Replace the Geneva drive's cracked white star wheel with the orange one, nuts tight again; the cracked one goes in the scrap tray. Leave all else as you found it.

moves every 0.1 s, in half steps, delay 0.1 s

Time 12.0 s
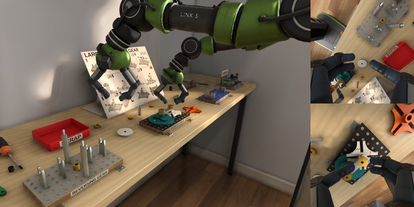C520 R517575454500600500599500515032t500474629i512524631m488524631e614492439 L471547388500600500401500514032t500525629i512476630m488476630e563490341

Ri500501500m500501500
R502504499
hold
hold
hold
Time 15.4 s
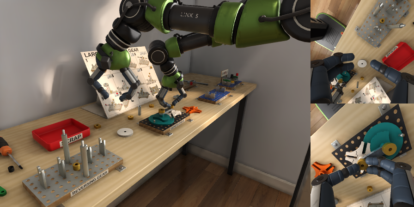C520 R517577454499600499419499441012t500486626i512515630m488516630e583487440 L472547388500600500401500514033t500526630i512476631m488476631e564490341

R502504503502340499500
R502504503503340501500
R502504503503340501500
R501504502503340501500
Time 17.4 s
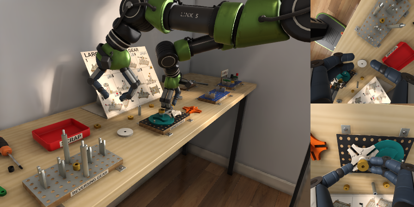C520 R518578454499600500440499420034t500473630i512524630m488525630e589489439 L472547388500600500401500514033t500526630i512476631m488476631e564490341

R503496501499658498500
R503496501499658498500
R503498501499658498500
R504498500499656498500
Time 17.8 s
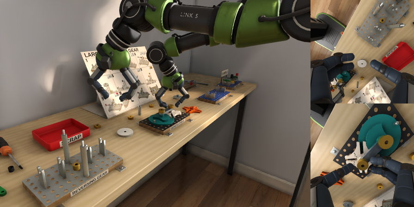C520 R517578454499600501400499509033t500474630i512525630m488525630e578485444 L471547388500600500401500514033t500526630i512476631m488476631e564490341

R502498499497656499500
R502498499497656499500
R502498499498658501500
R503498498498658501500
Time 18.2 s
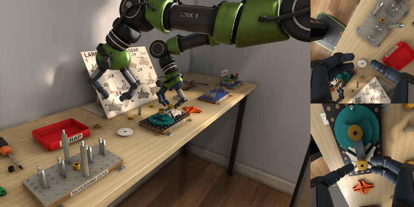C520 R517578454500600501444499583033t500474630i512525630m488525630e584487447 L472547388500600500401500514033t500526630i512476631m488476631e564490341

R503498498498658501500
R503498498498658501500
R502498499498658501500
R502500499499656503500
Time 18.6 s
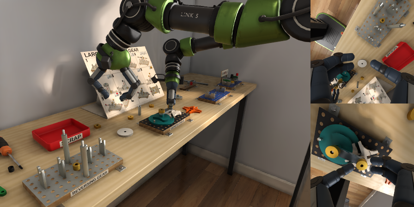C520 R517578454501600501531499595033t500474630i512525630m488525630e598491444 L472547388500600500401500514033t500526630i512476631m488476631e564490341

R502500499499656503500t500503500i500498500m500498500
R502500499500644504500t500511500i500489500m500489500
R500498500502628503500t500512500i500488500m500488500
R500498500502610503500t500501500i500499500m500499500
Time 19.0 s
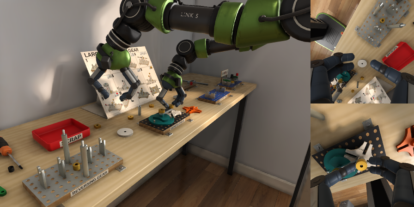C520 R517578454501600500591499540020t500480631i512517631m488517631e611492440 L472547388500600500401500514033t500526630i512476631m488476631e564490341

R500498500502578503500t500501497i500502499m500502499
R500498500502544503500t500505495i500501498m500500498
R502498499t500509494i500496497m500495497
hold
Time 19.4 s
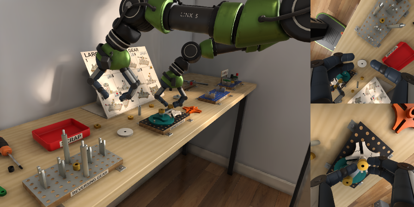C520 R517577454500600500600500507018t500483627i512518629m488518629e614492439 L471547388500600500401500514033t500526630i512476631m488476631e563490341

Rt500505498i500496499
Rt500502501i500497500m500496499
R504502500502488499500t500503501
R504504500501456497500t500504499i500496499m500495498
R504504500501426497500t500505499i500495499m500494498
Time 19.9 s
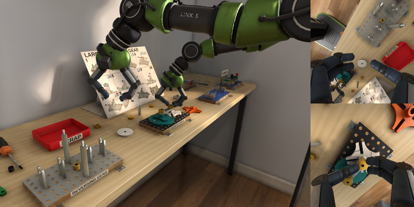C520 R517577454499600501600501509013t500486626i512516629m488517630e614492439 L472547388500600500401500514033t500526630i512476631m488476631e563490341

R504506500499398498500t500505498i500495498
R506506499500374500500
R505506497500356500500
R505506497500344500500
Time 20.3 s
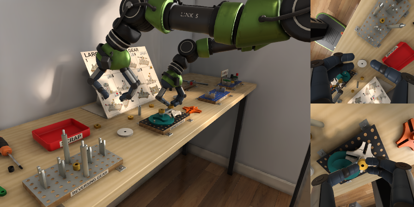C520 R517577454500600501579499562013t500486626i512515629m488516630e607492441 L472547388500600500401500514033t500526630i512476631m488476631e563490341

R506506499497340499500
R506506499497340499500
R507506500499340498500
R507506500499340498500
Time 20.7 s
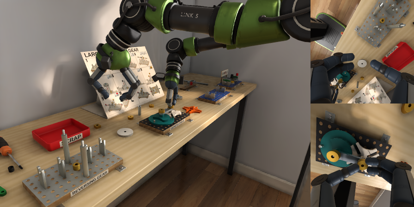C520 R517577454499600501502499600013t500485626i512515629m488516630e592489446 L472547388500600500401500514033t500526630i512476631m488476631e563490341

R507504500501340497500
R508504502500340496500
R506504503501342497500
R506504503501342497500
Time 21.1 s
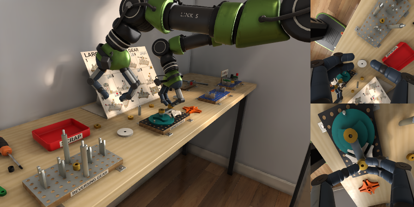C520 R517577454498600501423498563013t500486626i512515629m488516630e580485446 L471547388500600500401500514033t500526630i512476631m488476631e564490341

R506504503501342497500
R505504504501340497500
R505504504501340497500
R505506504502340499500
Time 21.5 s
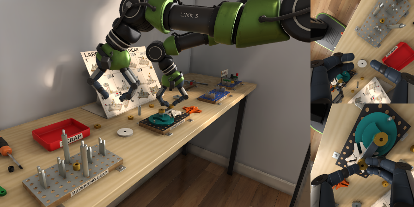C520 R517577454499600500402499480013t500486626i512515629m488516630e580485442 L472547388500600500401500514033t500526630i512476631m488476631e563490341

R503506505502340499500
R502506503502340499500
R502506503503340498500
R502506503502340499500
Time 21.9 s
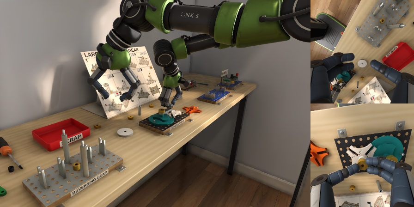C520 R517577454499600499455499411013t500486626i512515629m488517630e592489439 L472547388500600500401500514033t500526630i512476631m488476631e563490341

R501506502502340499500
R501506502502340499500
R501506502503346501500
R500504500501362502500
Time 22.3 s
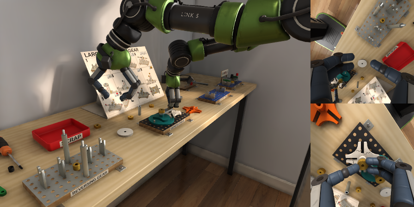C520 R517577454501600499542499409013t500486626i512515629m488517630e607492439 L472547388500600500401500514033t500526630i512476631m488476631e563490341

R502506499501378502500
R502504499501414502500t500503500i500497499m500496499
R502506499501478502500t500501500i500499500m500499500
R503506501501542502500t500499500i500501500m500501500
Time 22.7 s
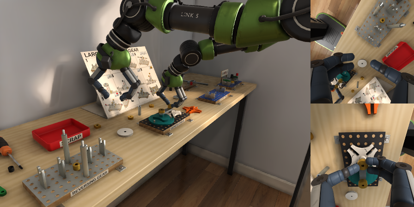C520 R517577454500600500588500452013t500486626i512515629m488517630e613492439 L472547388500600500401500514033t500526630i512476631m488476631e563490341

R503506501500590500500t500497500i500503500m500503500
R503506501500622500500t500496501i500504500m500504500
R503504501502642499500t500492502i500507500m500507500
R503502501502654499500t500490504i500507501
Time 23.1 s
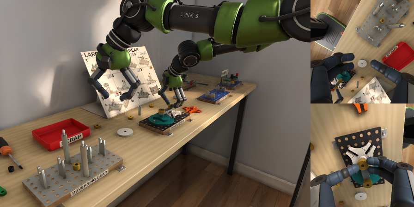C520 R517577454500600499555499417018t500483625i512518630m488520630e606492439 L472547388500600500401500514033t500526630i512476631m488476631e563490341

R503498501502658499500t500489504
R503496501502658499500t500494503
R503496501502658499500t500499501
R503496501501658497500
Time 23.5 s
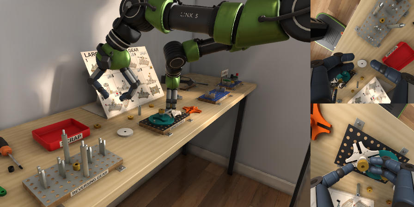C520 R517578454499600499470499405034t500473630i512524630m488524630e591489439 L472547388500600500401500514033t500526630i512476631m488476631e564490341

R503498501499658498500
R503498498498658497500
R503498498498658497500
R503496501499656498500
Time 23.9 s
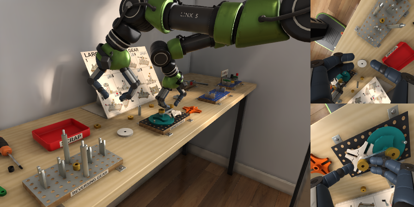C520 R517578454499600500406499465033t500474630i512524630m488524630e579485442 L471547388500600500401500514033t500526630i512476631m488476631e564490341

R503496501499656498500
R503498501498656501500
R502498499498658501500
R502498499498658501500
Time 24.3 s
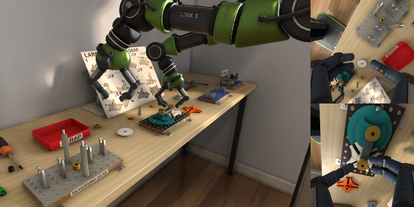C520 R517578454499600501414499551033t500474630i512524630m488524630e580485446 L471547388500600500401500514033t500526630i512476631m488476631e564490341

R503498498497658499500
R503498498498658501500
R502500499498656501500
R502500499498656501500
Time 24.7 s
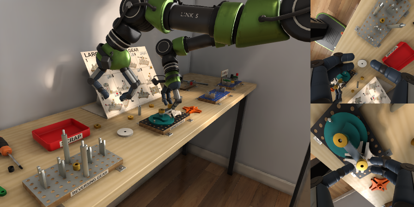C520 R517578454500600501486499599033t500474630i512524630m488524630e593489446 L472547388500600500401500514033t500526630i512476631m488476631e564490341

R502500499499656503500
R502498499499658503500
R502498499499652503500t500507500i500494500m500493500
R502498499500636504500t500512500i500488500m500488500
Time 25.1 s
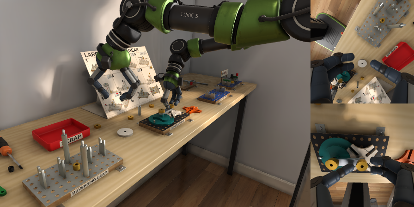C520 R517578454501600500569499572033t500474630i512524630m488524630e607492441 L472547388500600500401500514033t500526630i512476631m488476631e564490341

R502498499502620503500t500512500
R500498500502596503500t500501498i500499499m500500499
R501500502502562503500t500503496i500502498m500501498
Rt500506494i500499497m500499497
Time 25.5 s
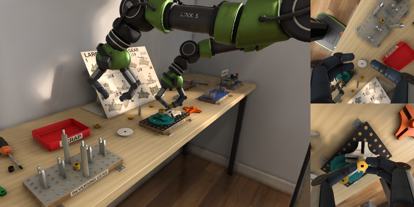C520 R517578454501600500599499514019t500481630i512516630m488517630e614492439 L471547388500600500401500514033t500526630i512476631m488476631e563490341

Rm500497498
Rt500506497i500496499m500495498
Rm500494498
R503500498500496500500t500505499
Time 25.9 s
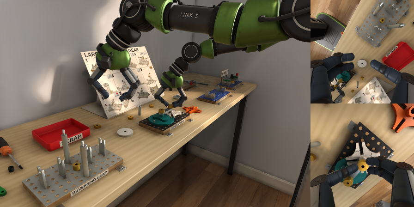C520 R517578454499600500600501506016t500483627i512515629m488517630e614492439 L471547388500600500401500514033t500526630i512476631m488476631e563490341

R503500498499472498500i500496499
R503500498499440498500
R503500498500412500500m500494497
R503502498500386500500i500496498
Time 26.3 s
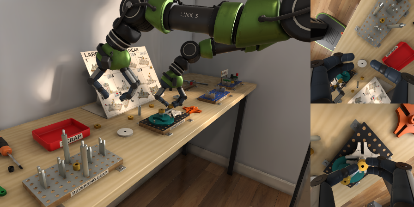C520 R517577454500600500595499531015t500483627i512515629m488517630e612492439 L472547388500600500401500514033t500526630i512476631m488476631e563490341

R503502498500366500500
R505502497500350500500
R505502497498342501500
R506502499497340499500
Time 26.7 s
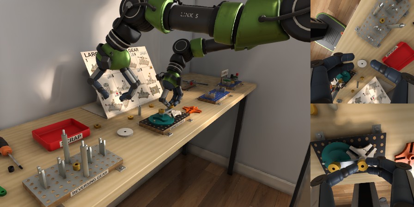C520 R517577454500600502545499589015t500483627i512515629m488516630e602491443 L472547388500600500401500514033t500526630i512476631m488476631e563490341

R506502499499340498500
R506502499499342498500
R505502501499342498500
R505500501500342496500
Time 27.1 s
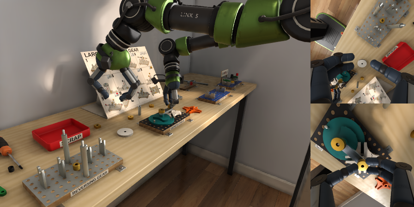C520 R517577454498600501458498591015t500483627i512515629m488516630e587488447 L472547388500600500401500514033t500526630i512476631m488476631e564490341

R505500501501340497500
R505500501501340497500
R505502501501340497500t500505499i500495497m500495498
R504502502502342496500
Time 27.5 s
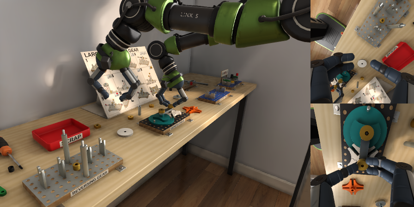C520 R517577454498600500403498524015t500483627i512516629m488516629e578485445 L472547388500600500401500514033t500526630i512476631m488476631e564490341

R504502502502342496500
R504502502503342498500
R504502502502340499500
R503502501502340499500
